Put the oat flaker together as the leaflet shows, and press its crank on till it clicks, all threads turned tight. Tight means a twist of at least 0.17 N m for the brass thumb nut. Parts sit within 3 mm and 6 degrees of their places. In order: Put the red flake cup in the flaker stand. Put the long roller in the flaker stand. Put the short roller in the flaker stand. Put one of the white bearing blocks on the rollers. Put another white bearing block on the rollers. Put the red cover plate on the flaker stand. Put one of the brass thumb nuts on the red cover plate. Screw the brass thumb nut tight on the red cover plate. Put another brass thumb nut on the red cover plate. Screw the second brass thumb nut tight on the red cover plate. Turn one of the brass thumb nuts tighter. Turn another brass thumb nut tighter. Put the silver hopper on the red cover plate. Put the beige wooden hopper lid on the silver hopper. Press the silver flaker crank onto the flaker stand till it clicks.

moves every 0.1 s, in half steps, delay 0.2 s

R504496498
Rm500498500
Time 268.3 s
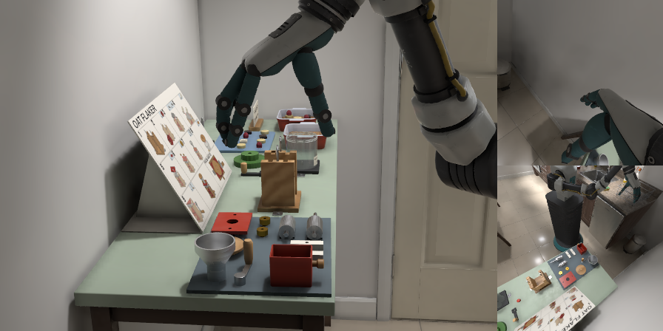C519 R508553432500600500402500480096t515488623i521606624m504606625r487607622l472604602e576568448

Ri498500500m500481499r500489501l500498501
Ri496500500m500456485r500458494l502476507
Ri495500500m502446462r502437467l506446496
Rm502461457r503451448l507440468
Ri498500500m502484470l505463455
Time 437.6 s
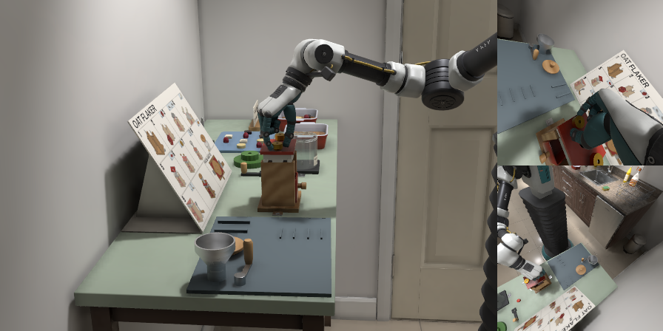C519 R515611616501600501420501440015t515526624i515568625m507543571r490540562l478540557e609579620

R501496498500400500500i500497500
R501496496500422500500t500504500i500501500r500500501
R502494494500460500500t500503499i500496499l500501499
R504496495500512500500t501510497i501490497m500500497r500500498l500500498
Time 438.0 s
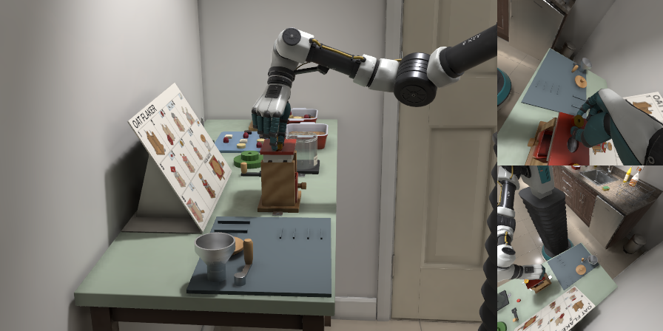C519 R515611617500600500465500406011t515529624i515566625m507543574r490540566l479539560e595575613

R506496500503560500500t501517494i502484495r500500497l501500497
R506496500503590500500i502487496m500500497r500500497l501500497
R504496498500598500500t502517495i502487496m500500497r500500497
R503496497499598502500t503515496i502486496m500500497r500500497l501500497
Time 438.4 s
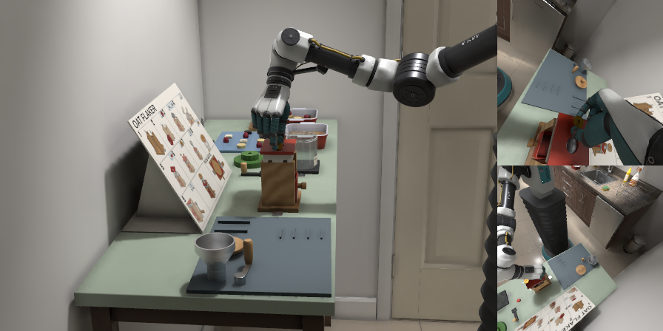C519 R515611616500600501445501417008t514530624i516563624m507543571r490540563l479539557e600577616

R503496497502598501500m500500497r500500497
R501496496502598501500m500500497r500500497l500500498
R501496496502602501500m500500497r500501497l500500498
R501496496502608501500
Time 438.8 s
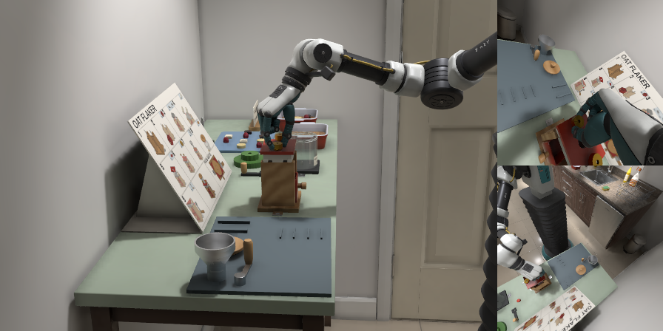C519 R515611616501600500408501460008t514531624i516564625m507543568r490540560l479539554e612580621

R503496497502612501500m500500497l500501498
R503496497502614501500
R503496497500614500500t504515496i502485495m500501498r499501499l500501499
R503496497501616498500
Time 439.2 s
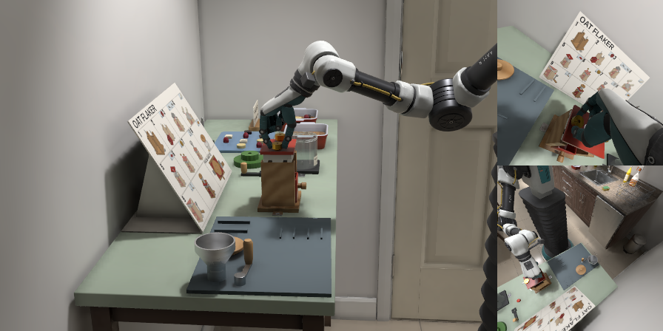C519 R515611616500600500405500530008t514531624i515564625m507543564r490541557l479540552e614590612

R503496497501614498500
R503496497503614497500m500501500r500502499l500501499
R503496497503614497500
R504496495503612497500
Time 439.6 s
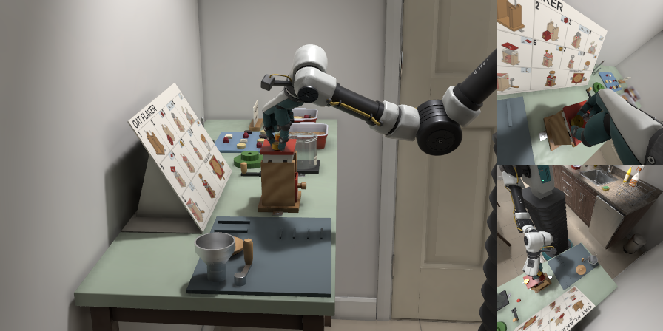C519 R515611616500600499452501588008t516531624i515564625m507544563r490541557l478540551e601597590

R504494495503578500500
R504494495503538500500
Rt501514495
hold
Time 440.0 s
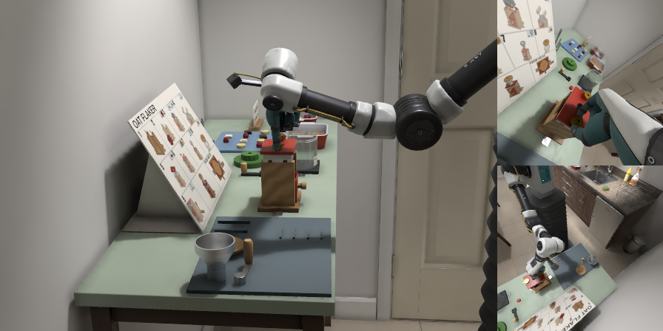C519 R515611616500600500512500599008t516531624i515564625m507545563r490543556l478541551e587590578

hold
Rt500508498i502490498
R503496497500492500500t500501500i500498500
R503496497500458500500t500498500i500502500
R504496498500420500500t500497500i500503500
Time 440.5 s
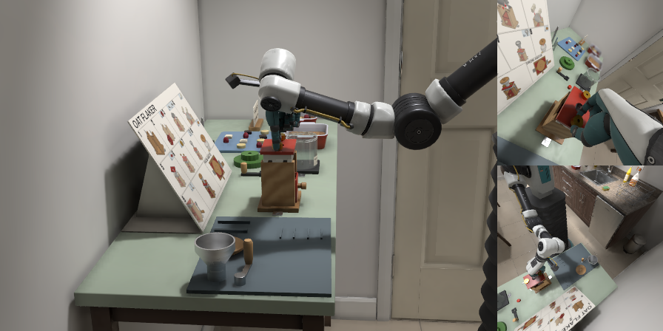C519 R515611616500600500513500599009t517531624i515565625m507545563r490543556l478541551e586590577

R503496500500396500500
R503496500500390500500
R501496498500388500500
R501496498499390502500t500498500i500499500m500499504r500498503l500499501
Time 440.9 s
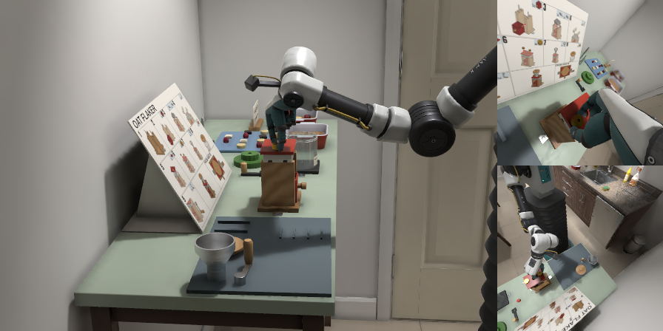C519 R515611616501600500460500592014t516528624i515568625m507545563r490543556l478541551e595596583

R501496498499388502500t499498500m500499506r500497504l501498505
R503496497499388502500t499498500m499500506r500498506l501499504
R503494497499388502500i500501500m499499506r500500504l500499503
R501494498497390500500r500500504l500500502
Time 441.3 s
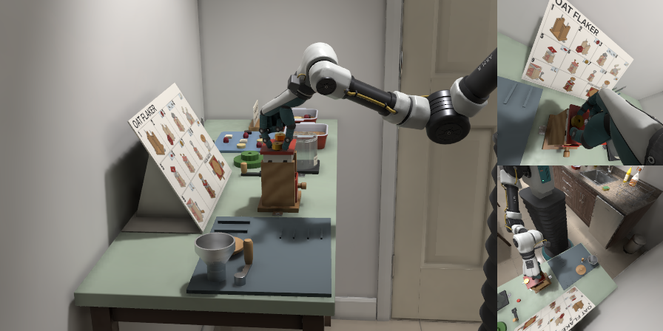C519 R515611616501600501405500530015t516526624i515568625m507544568r490540560l479540554e613592609

R500494500497396500500m500499503r500500502
R500494500497402500500m500500502r500500502l501500502
R500496500499404502500m500501502r500500502
R500496500500404500500l500500502
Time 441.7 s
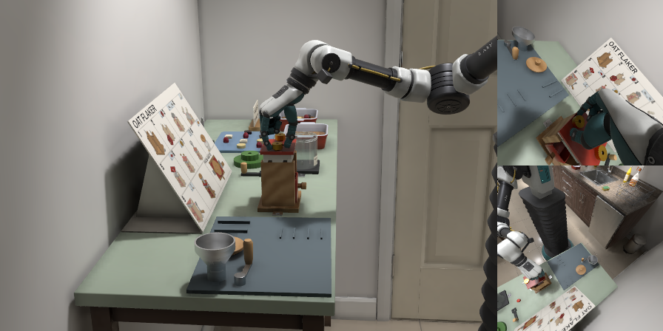C519 R515611616501600501408501460015t516526624i515569625m506543573r490540564l478539557e614580621

R500496500500402500500t500504500i500495500l500500502
R498496499500400500500r500500501
R501496496499410502500t500504500i500495500
R502494494500444500500t500504500i500499499
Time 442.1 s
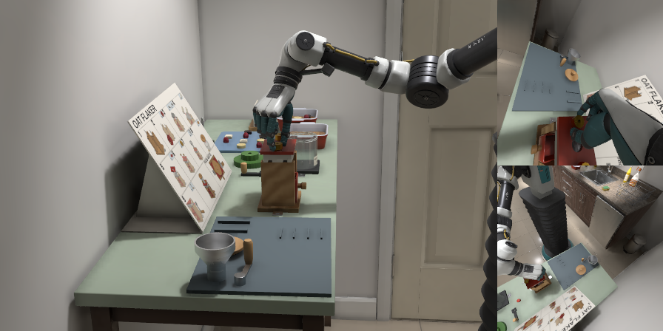C519 R515611617500600501444501417013t516528624i515567626m506544574r490540566l478539559e603577617

R503494497500490500500t499505499i500495499r500500499
R503496500503542500500t500512497i501489497m500500497r500500497l500500498
R506498500503580500500t501518494i502484495l501500497
R506496500502596501500t501515496i502487496m500500497r500500497
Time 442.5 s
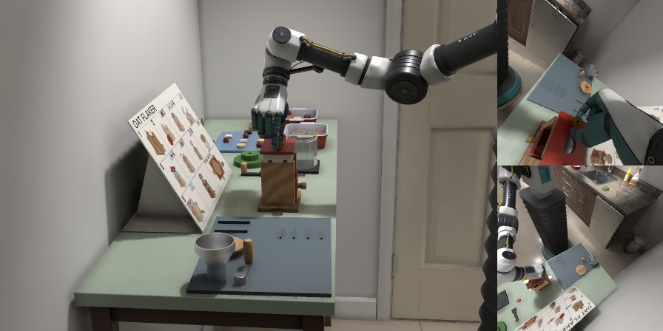C519 R514611616500600500470500405011t516528625i515563625m506544574r490540566l478539559e590572610

R504496498499598502500t502515495i503485495m500500497r500500497l501501498
R503496497499598502500m500500497r500500497l501501498
R503496497500598500500i502484494m500500497r500500497l500500498
R504496495502600501500m500500497r500500497l500500498
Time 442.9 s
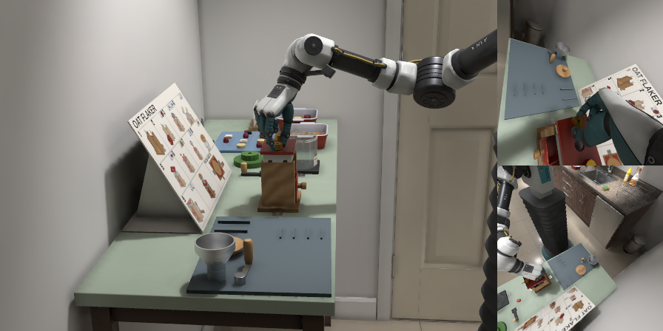C519 R515611616501600500415501447009t514530624i516563625m506544569r490540561l479540555e611579621

R503496497502606501500
R503496497502610501500i503484495m500500497r500501497l500501498
R503494497500612500500
R503494497501614498500t503514496m500500497l500501498
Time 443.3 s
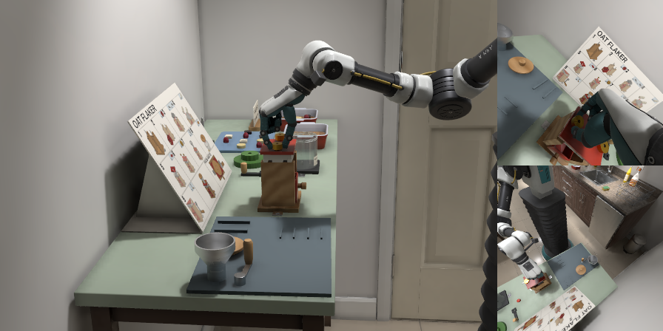C519 R515611616500600500400500505009t515530624i515564625m506544566r490540559l479540553e616585618

R503496497501614498500
R503496497503614500500m500501498r499501499l500501499
R504496495503612500500
R504494495503614497500
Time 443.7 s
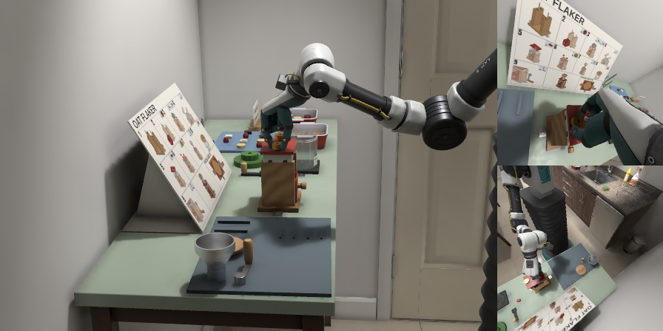C519 R515611616500600499431501572009t515530624i516564625m506544563r490541557l478541551e606597597

R503494497501614498500
R504494495501594498500
R504494495501554498500
R504494495501520498500
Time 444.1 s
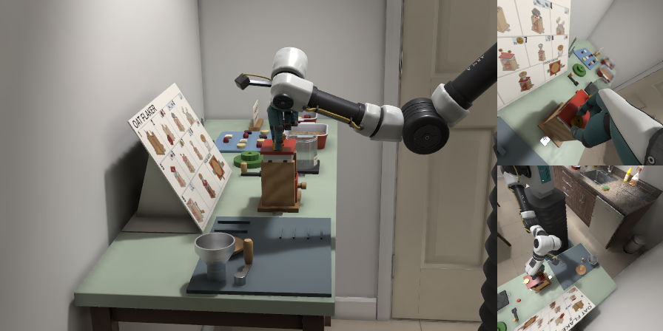C519 R514611617499600499498501600009t515530624i516564625m506545562r490542556l478542551e591593580

hold
hold
Rt502511497i501487496r500501500
Rt501504499i500495499
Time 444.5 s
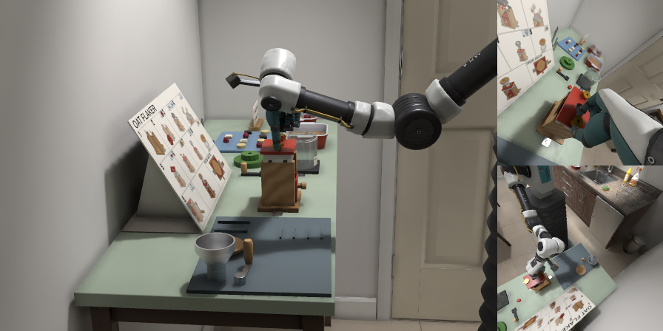C519 R515611616500600500513500599009t515530624i516564625m506545562r490542556l478542551e586590577

Rt500499500i500501500r500499500
Rt500497500i501503500r500499500
Rt500496500i501503500
Rt500497500
R503496500500496500500
R503496500500464500500
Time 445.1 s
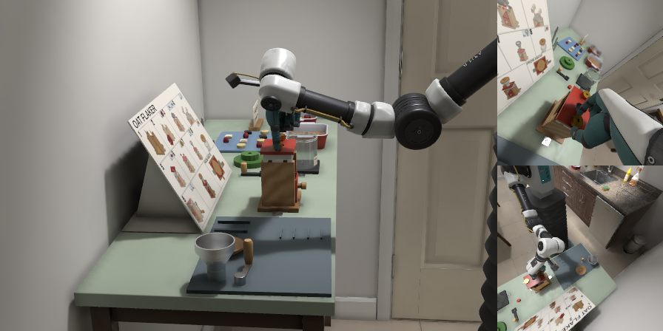C519 R515611616500600500513500599015t515527624i517568626m506545562r490541556l478542551e586590577

R503498500500424500500t500499500i499500500m500500501
R503498500500398500500m500499505r500499504l500499501
R503496500500390500500m500499506l501498505
R501494498500388500500i499501500m500500506r500499507l500498504
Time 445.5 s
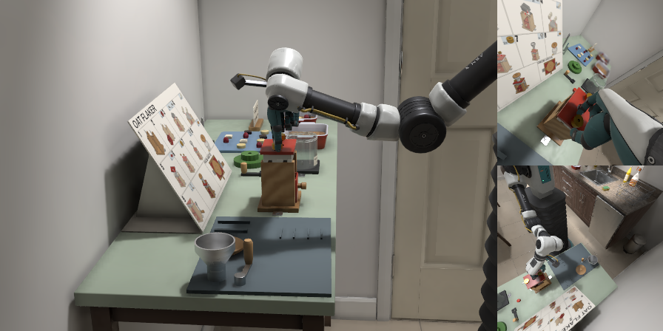C519 R515611616500600499490501600016t515526624i517568626m506545563r490541556l478542551e591593580

R503496497500388500500m500500506l501499506
R503496497499390502500m500500502r500500504
R503496497499390502500m500500502r500500502l501500503
R500494497499390502500m500500502r500500502
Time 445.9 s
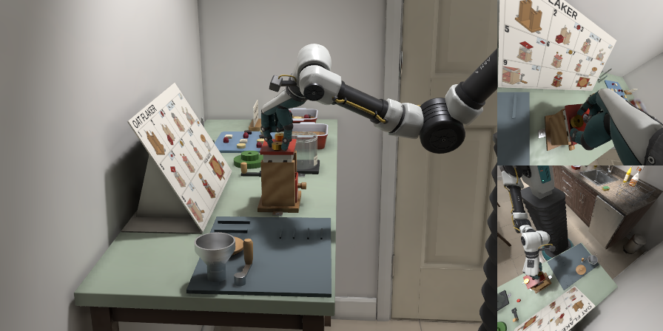C519 R515611616501600501425501566017t515525624i515569626m506544570r490540563l478540556e606597596

R500494497497392500500l500500501
R501494498497396500500m500500502
R501496498497400500500i500498500
R500496500497402500500t500504501i500495500
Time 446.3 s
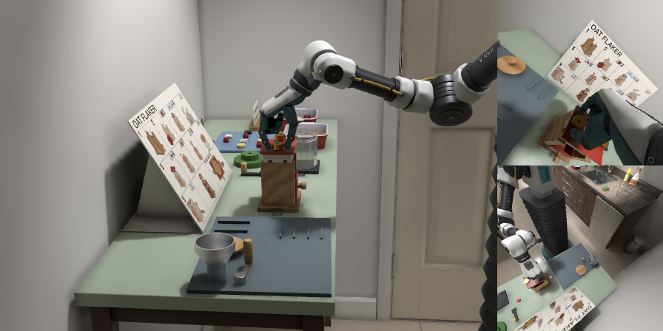C519 R515611616501600501401501489017t515525624i515570626m506544573r490540566l479539559e615583619

R500494500497404500500i500494500
R498494499499418502500t500504500i500494500
R500496497499452502500t500506500i500499500
Rt500502499i500497499
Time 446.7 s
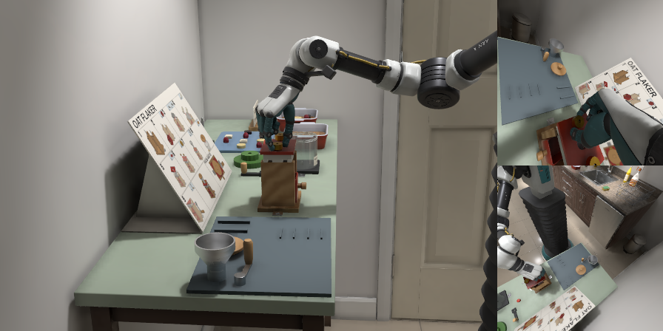C519 R515611616501600501423501436012t515528625i515566626m507544574r490540566l479539559e608578619

Rt500506498i501494498r500500499
R504496498500506500500t500510497i501489497m500500497r500500497l500500498
R503496497500520500500t501513497i502488497l501500497
R503496497502534501500t501512497m500500497r500500497
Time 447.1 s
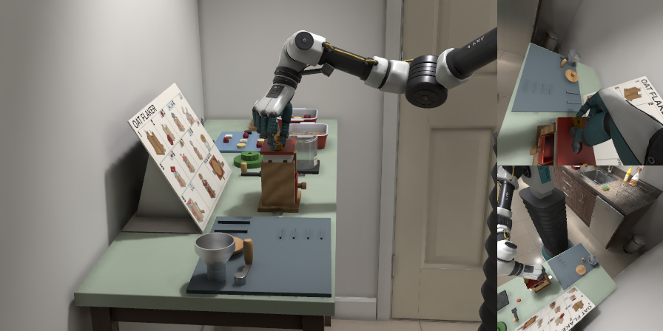C519 R515611616500600500438500421010t515529624i515563625m507544574r490540565l479539559e603577617

R503496497502542501500t502512497m500500497r500500497l501501498
R504496498500542500500m500500497r500500497l500500498
R501496498500542500500t504512497m500500497r500500497l500500498
R501496498500542500500
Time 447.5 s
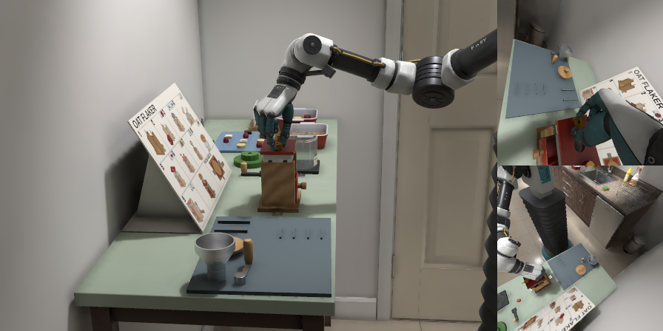C519 R515611616500600500425500434009t513529624i516562626m507544570r490540562l479540556e608578620

R501496498500542500500t506512497m500500497r500501497l500501498
R503496500500542500500
R501496498500542500500m500500497l500501498
R503496497502536501500
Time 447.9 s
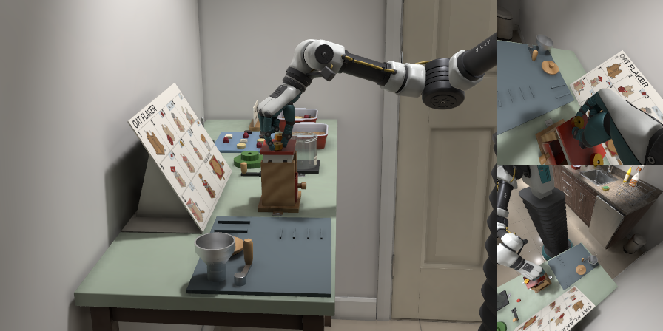C519 R515611616500600500409500458009t512530624i516563626m507544567r490540559l479540554e613580621

R503496497502522501500t507512497m500501498r500501499l500501498
hold
R503496500
Rt508512497r499501499
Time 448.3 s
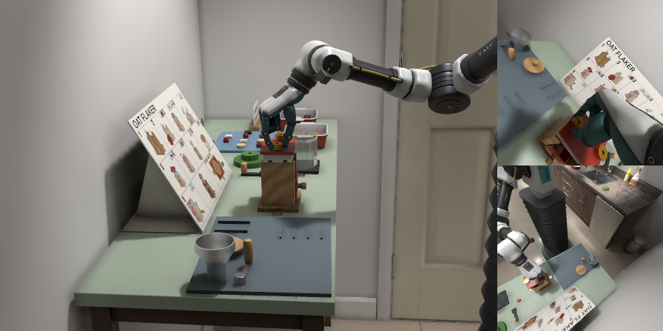C519 R515611616500600500402500480009t512530624i516563626m507544564r490541557l478541552e616583620

R503496500500502500500t508513497i501487496r499502499
R503496500500514500500t508520493i502480492r500501500l500500501
R504496498500528500500t509524491i503477490
R503496497501540498500t508524491
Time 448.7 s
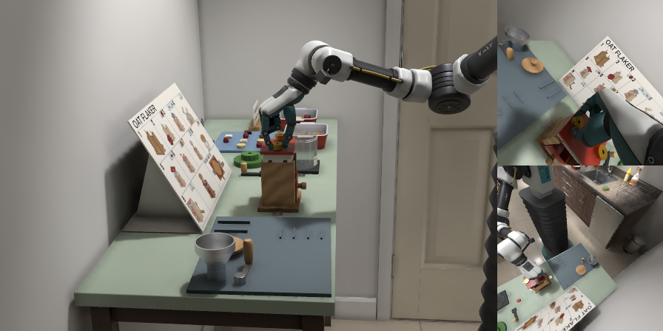C519 R515611616500600500402500480009t513530624i516563626m507545563r490542556l478542551e616583620

R503494497501542498500i504477491l501500500
R504494498500542500500
R503494500500542500500
R504494498500530500500
